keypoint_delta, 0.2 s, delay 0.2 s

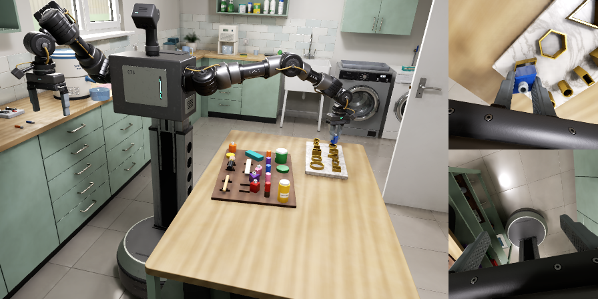R -561 341 1065, 0 100 0, -96 0 29, 110. L 569 588 1545, 0 100 1, -94 0 -33, 26. Base. Camera 665, 1 40 92, 100 -3 0

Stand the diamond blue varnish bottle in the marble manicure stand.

R499500500 L498520501526500507477500490 B500500500
